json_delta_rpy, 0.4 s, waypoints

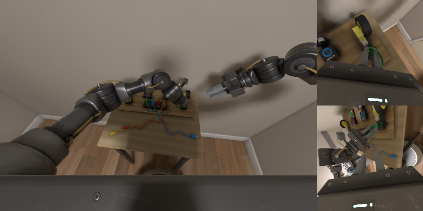R 482 -245 1018, 8 70 -71, -9 -70 -71, 25. L 553 -154 871, 36 -45 -82, -79 -61 -1, 11. Base. Head 0 54. Camera 123 0 1422, 59 0 -81, 0 -100 0

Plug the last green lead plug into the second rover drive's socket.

{"right": {"position": {"x": 0.0, "y": 0.1, "z": 0.1}}, "left": {"position": {"x": -0.2, "y": -0.6, "z": -11.1}, "grip": 0.00}, "base": {"forward": -0.1, "left": 0.0, "turn_left": 0.0}}
